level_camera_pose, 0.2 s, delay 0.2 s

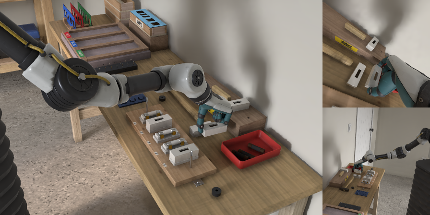R 166 648 884, 1 100 0, 92 -1 39, 47, tips 15 6 125, 15 90 126, 7 44 66, -10 40 58, -21 40 53. Base. Camera 1504, 1 55 83, 100 -1 0
R541662471501600500592499539047t500500500i500500500m500500500r500500500l500500500 B500500500

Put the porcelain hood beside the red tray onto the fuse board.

R524654463501600503596498527032t501516499i501484500m500501497r499502498l500501498
